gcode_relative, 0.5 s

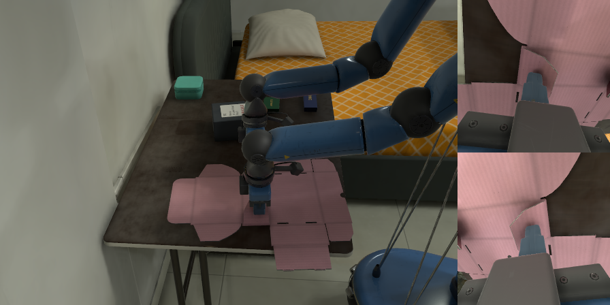R 565 -171 40, 3 22 -98, -15 -96 -22, 0. L 591 4 40, -4 -22 -98, -15 -96 22, 0. Camera 763 884 828, -10 -82 -57, -99 15 -4

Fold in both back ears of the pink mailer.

T1 G91 G1 X1.6 Y10.8 Z-21.9 A0.9 B-0.2 C0.0 S0.0
T2 G91 G1 X-1.2 Y-11.2 Z-21.4 A-0.4 B0.1 C0.0 S0.1
